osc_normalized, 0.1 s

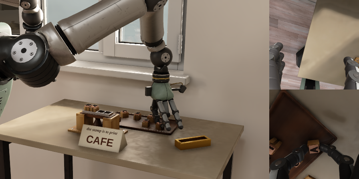R 478 -504 30, -5 -3 -100, -80 -59 6, 21, tips 0 -21 145, 23 102 130, 0 18 146, -23 101 131. L 538 -1 151, 0 0 -100, 0 -100 0, 126, tips 0 76 145, 23 -74 147, 0 -74 147, -23 -74 147. Camera -778 -679 461, 95 20 -24, 22 -98 2

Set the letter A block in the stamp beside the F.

[-0.007, 0.022, 0.068, 0.001, 0.001, -0.028, 0.92, 0.000, 0.008, -0.005, 0.000, -0.012, 0.005, 0.000, -0.008, -0.006, 0.000, -0.011, 0.010, 0.000, 0.000, 0.000, 0.000, 0.000, 0.000, -1.00, 0.000, 0.000, 0.000, 0.000, 0.000, 0.000, 0.000, 0.000, 0.000, 0.000, 0.000, 0.000]
